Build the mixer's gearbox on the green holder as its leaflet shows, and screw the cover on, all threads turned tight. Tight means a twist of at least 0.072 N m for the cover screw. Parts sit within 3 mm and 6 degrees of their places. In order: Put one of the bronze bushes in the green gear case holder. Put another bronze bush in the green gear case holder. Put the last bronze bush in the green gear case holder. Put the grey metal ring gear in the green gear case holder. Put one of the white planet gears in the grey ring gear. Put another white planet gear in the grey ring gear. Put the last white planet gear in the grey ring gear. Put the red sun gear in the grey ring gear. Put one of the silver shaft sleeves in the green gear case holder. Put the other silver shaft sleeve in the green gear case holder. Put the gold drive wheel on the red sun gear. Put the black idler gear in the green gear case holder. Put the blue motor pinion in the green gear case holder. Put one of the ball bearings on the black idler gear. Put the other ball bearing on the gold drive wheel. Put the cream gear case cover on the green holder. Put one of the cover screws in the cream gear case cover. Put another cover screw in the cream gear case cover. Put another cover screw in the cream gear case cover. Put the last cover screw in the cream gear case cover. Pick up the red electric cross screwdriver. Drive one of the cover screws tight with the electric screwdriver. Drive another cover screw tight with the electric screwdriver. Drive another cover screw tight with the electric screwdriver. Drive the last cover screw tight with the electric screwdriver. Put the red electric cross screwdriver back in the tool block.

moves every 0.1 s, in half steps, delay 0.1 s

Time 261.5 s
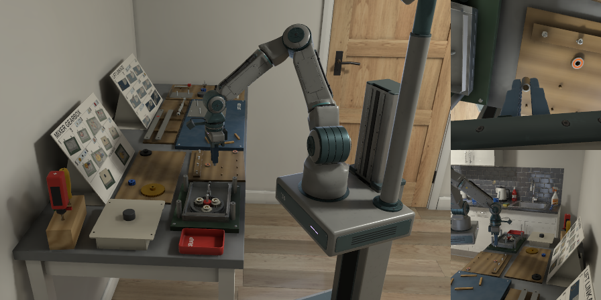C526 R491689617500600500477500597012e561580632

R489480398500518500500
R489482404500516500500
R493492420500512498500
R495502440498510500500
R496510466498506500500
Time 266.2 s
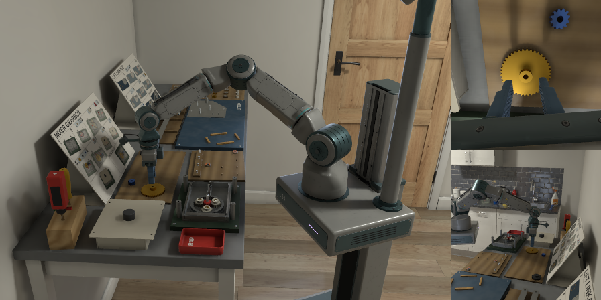C526 R437697597501600500493500600036e515606621

R500500500
hold
R500500500
R500510500
R500520500
R500532500
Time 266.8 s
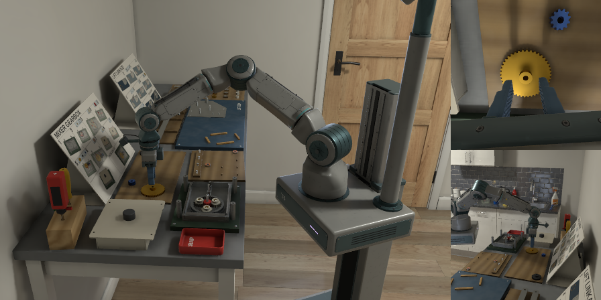C526 R437699597500600500493500600036e514607621

R500536500
R500532498
R500520498
hold
hold
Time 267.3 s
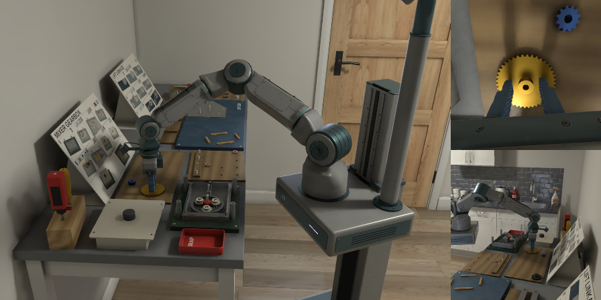C526 R437705597500600500493500600036e513610622

R500500500
R500500500500498500464
hold
R500500500500500500500
hold
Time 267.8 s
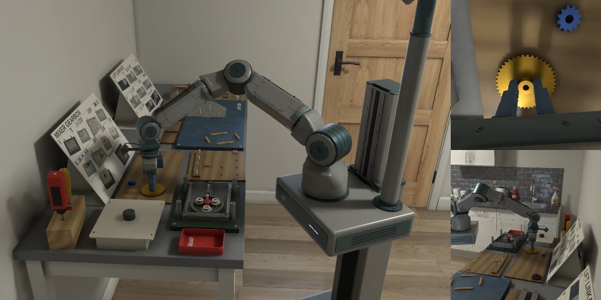C526 R437705597500600500492500600021e513610622

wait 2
R504486498
R510470494
R530448480e526448492
R554432465e540430490
R573426455e552420491
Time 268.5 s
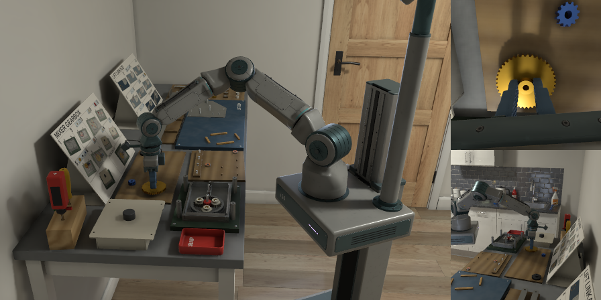C526 R439700595500600500493500600021e515605621

R581432449
R587446445
R593460439
R599474437
R599484437
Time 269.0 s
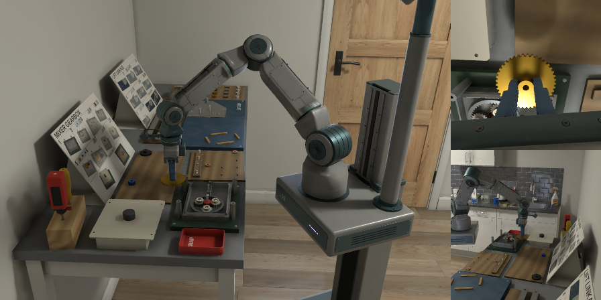C526 R462685581500600500493500600021e532583617

R595490439
R589492445
R575498453
R556506465
R532514478
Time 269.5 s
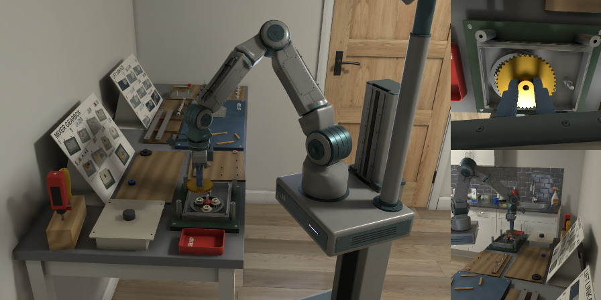C526 R482684568500600500493500600021e539575612

R514516490
hold
R502502498
hold
hold
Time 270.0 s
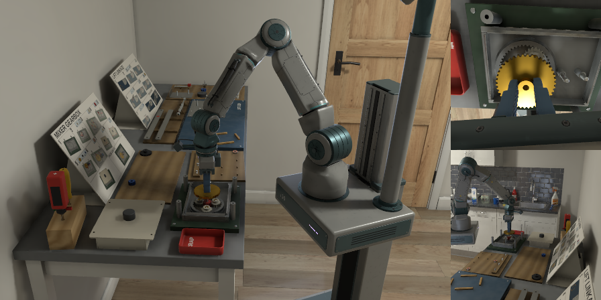C526 R487687565500600500493500600021e539574610

hold
R498500500
R498506500
R498512500
R500518500
R500526500
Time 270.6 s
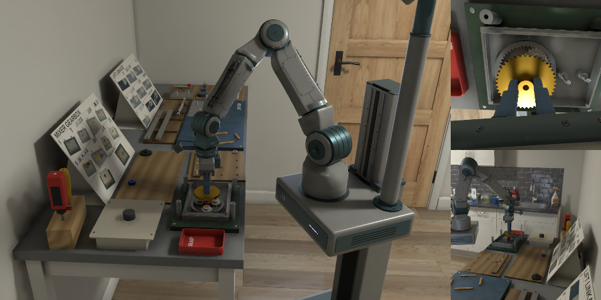C526 R486689565500600500493500600021e537575610

R500532500
R500528500
R498518500
hold
hold
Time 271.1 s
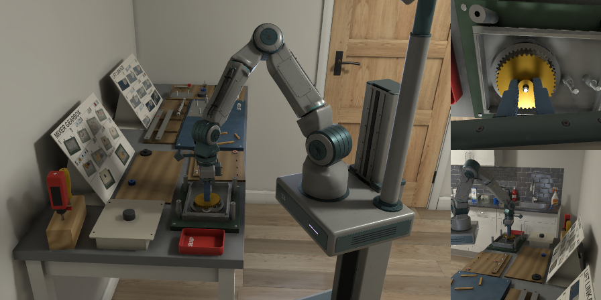C526 R486695565500600500493500600020e533578610

R498502500500500500510
R498502500500500500507
R500502500
hold
hold
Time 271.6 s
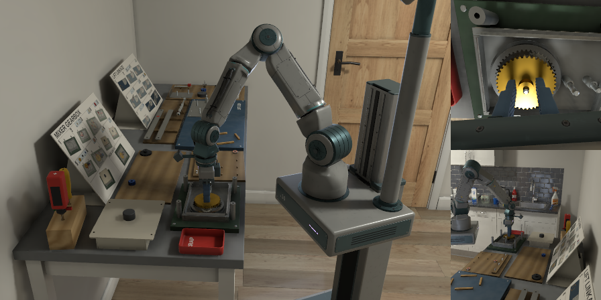C526 R486695564500600500493500600027e533578610

R500492500
R500482500
R500470500
R500466500
R500472500
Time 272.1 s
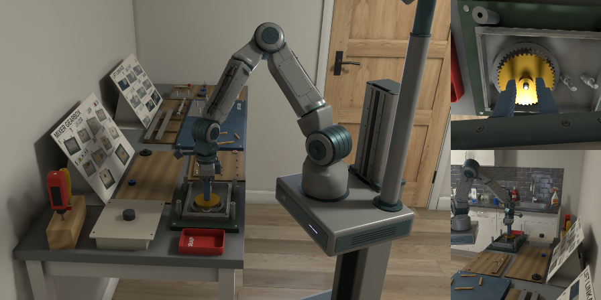C526 R486691564500600500492500600027e536576610

R500482500
hold
hold
hold
B504500495
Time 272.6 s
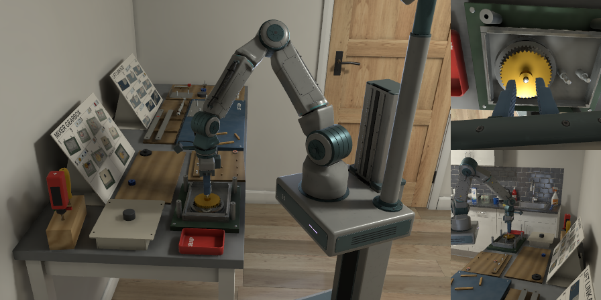C526 R486688564500600500492500600027e538575610

B517500481
R498500502 B533499462
B545498449
B545498449
B535499461
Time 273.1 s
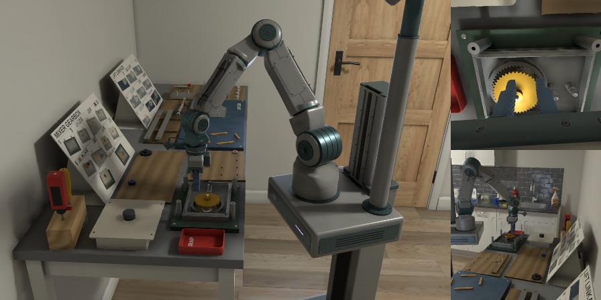C526 R473688572500600500503500600027e528575613

B518500480
hold
R504498498
hold
hold
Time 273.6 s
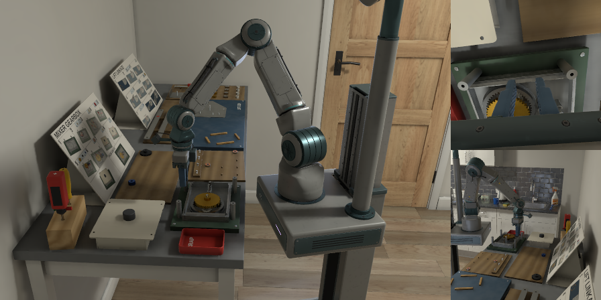C526 R467688577500600500509500600027e525575613

hold
hold
R494500514500502500509
R484500532
R469502560500504500500
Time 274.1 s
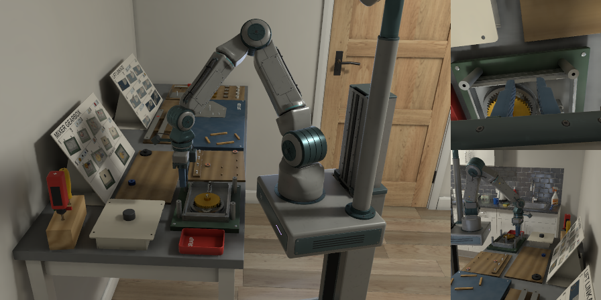C526 R466688578500600500509500600036e525575615

R457502584500506500500
R449504599500510500500
R447506607500510500500
R447506607500508500500
R447508607500508500500
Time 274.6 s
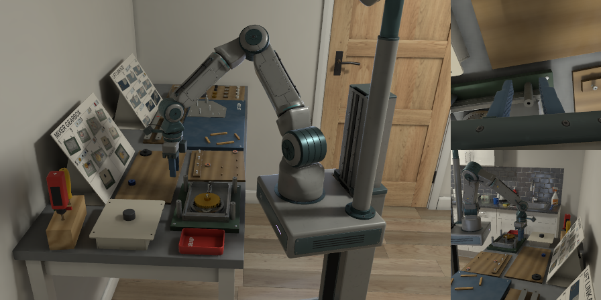C526 R456689598501600500515500599036e525582623

R445508607502508500500
R445508607502510502500
R445508607502510502500
R447508607500510500500
R445508607500508500500
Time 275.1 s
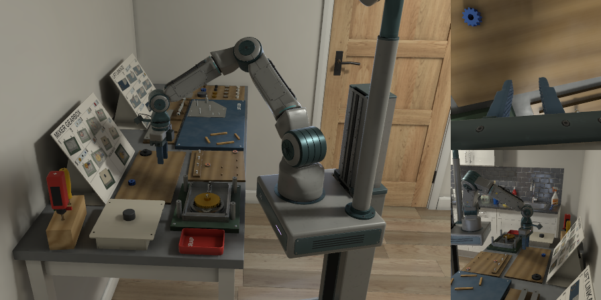C526 R442691625500600500523500597036e521594633

R445508607502508500500
R447508607502508502500
R445506605502510502500
R445506603502510502500
R447508595502508500500
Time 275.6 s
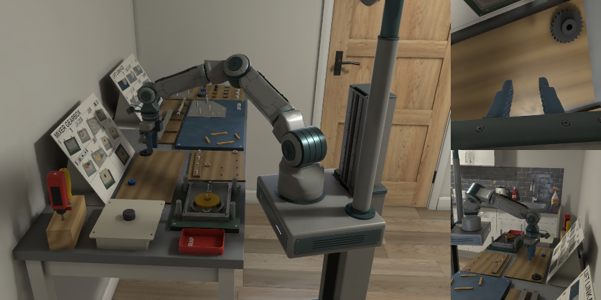C526 R429693653501600499530500595036e512611638

R457510580500506500500
R467514564
R480516540502504502500
R488516518
R494510504
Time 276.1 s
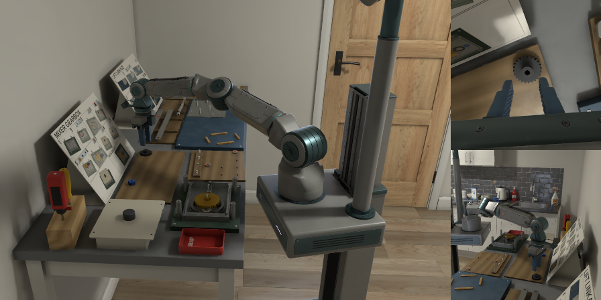C526 R419696672500600499535501593036e498630633

hold
R500500500
hold
hold
hold
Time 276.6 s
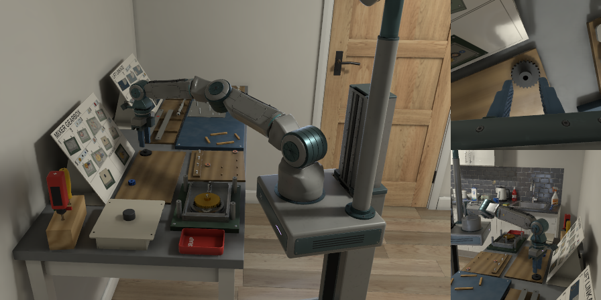C526 R419697672500600500536500593036e498631633

hold
R498500498
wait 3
R502506500500496500500
R502514500500492500500
R502528500500490500500
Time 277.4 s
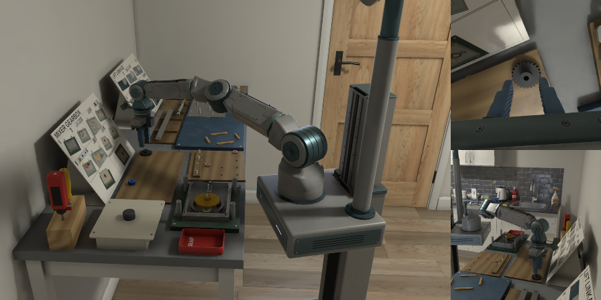C526 R419697672500600500535500594036e497631633

R500536500500492500500
R500534500
R500524500500498500500
hold
hold
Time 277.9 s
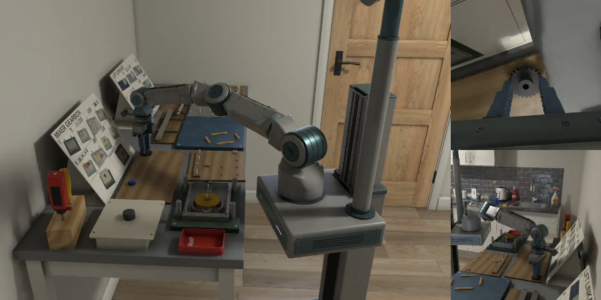C526 R419705672500600500530500596036e497634634

hold
R500500500500500500464
hold
hold
R500500498
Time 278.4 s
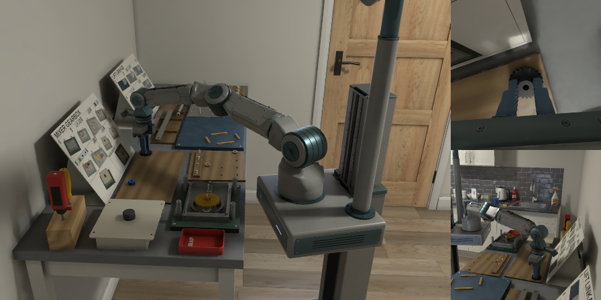C526 R419705672500600500529500596020e497635634

hold
hold
hold
R504488494
R510474486500504500500
R528466462500510500500e542428518
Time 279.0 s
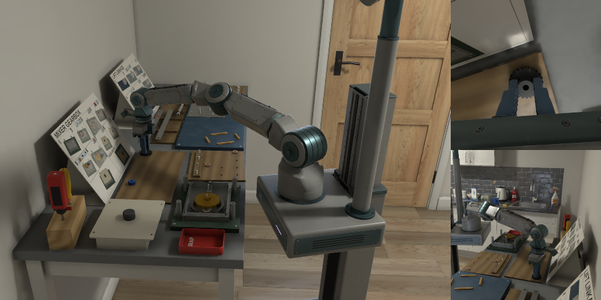C526 R420703671500600500530500595020e499631635

R547472439500514500500
R563474419500518500500
R569476409498522500500
R573478405498524500500
R573478403498522498500
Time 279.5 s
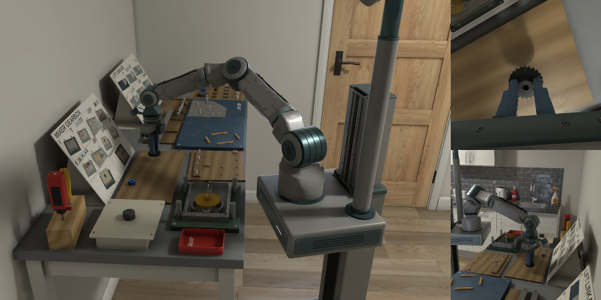C526 R434697651500600500545500589020e516607638

R573476405498522498500
R571476405498522500500e544418467
R571476405498524500500
R571476403498524500500
R569478403498522498500
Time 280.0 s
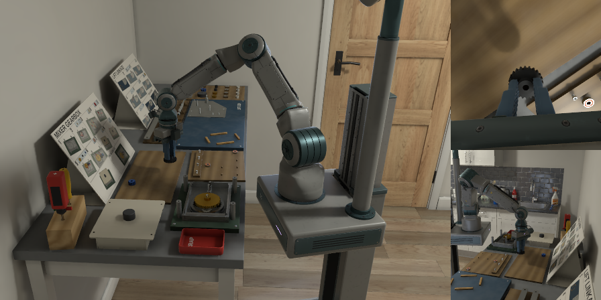C526 R453691628500600500562500578020e528586630

R569478405500522498500
R569478405500522500500
R571478405500524500500
R571478405498524500500
R569480405498522500500
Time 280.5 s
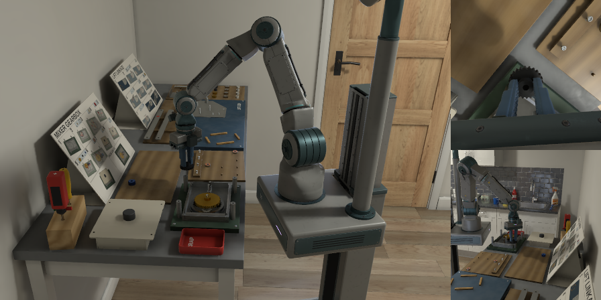C526 R471686604500600500577500564020e537570614

R567482407498522500500e531448420
R565486411498520498500e529452416
R555492425498518498500e523464430
R545502441500514500500e515478450
R526510462500510500500e502490476
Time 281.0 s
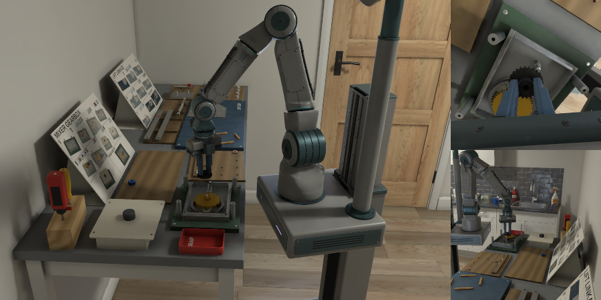C526 R486683583500600500586500551020e544560596

R512516480e492500494
R502512492
hold
hold
hold
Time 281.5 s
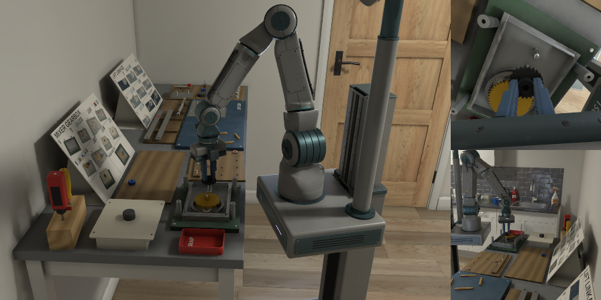C526 R487686581500600500587500549020e542560595

R500508502
R500518502
R500522502
R498522502
R500528500
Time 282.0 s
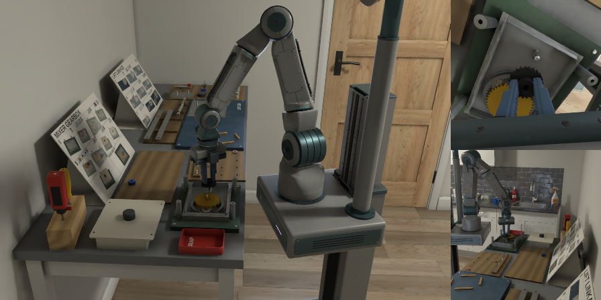C526 R487690581500600500587500549020e539561597

R500534500
R500530500
R500518500
hold
R500502500
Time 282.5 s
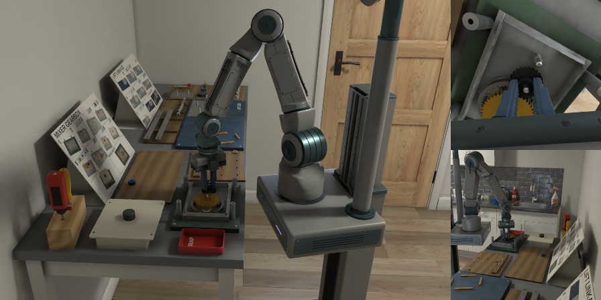C526 R487695581500600500587500549020e533564600

hold
hold
R500502500500500500510
R500502500500500500507
hold
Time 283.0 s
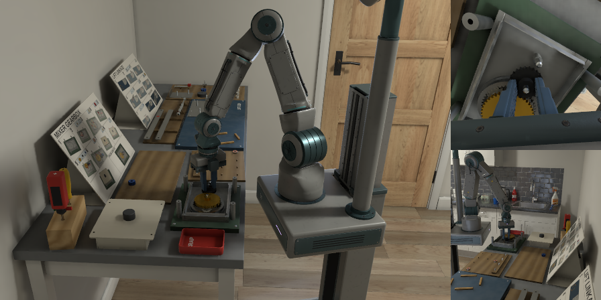C526 R487696581500600500587500549027e533564600

hold
R500492500
R500478500
R490466504
R472460512500498500500
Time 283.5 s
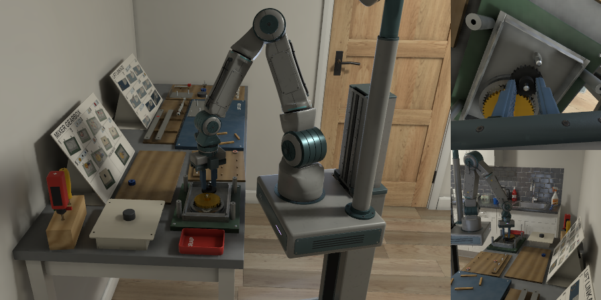C526 R487692581500600500587500549027e536563599

R446468521500496500510
R420484531498496500500
R404498537498496500500
R396502541500494500500
R396504541502494500500
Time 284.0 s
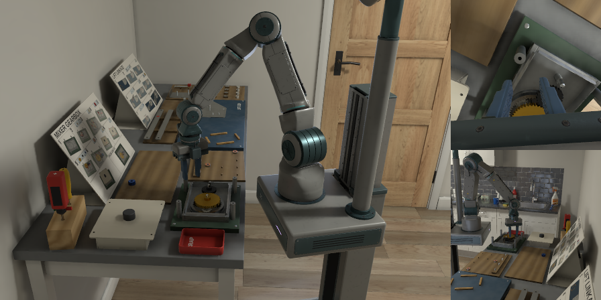C526 R467688589500600499585500552037e529570608

R396506539502494500500
R396510539500494500500
R396512539500494502500e440568539
R396516539e440572537
R396518541502496502500
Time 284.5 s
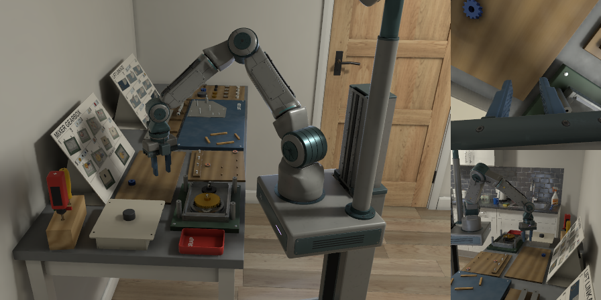C526 R443690598501600499583500556037e516582616

R400518539502494502500
R406516535500494502500e444578517
R420516531500496502500e452574515
R436518525500496502500
R456518515
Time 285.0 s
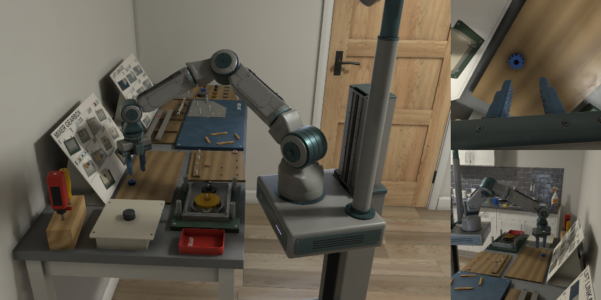C526 R419695608500600499580500559037e500604622

R476518508
R490514504
hold
hold
hold
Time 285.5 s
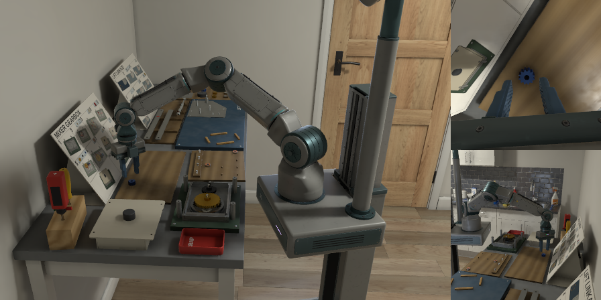C526 R416698609500600500580500560037e497607622

hold
R502504500500504500500
R502508500500508500500
R502514500500514500500
R500518500500516500500
R500524500500514500500
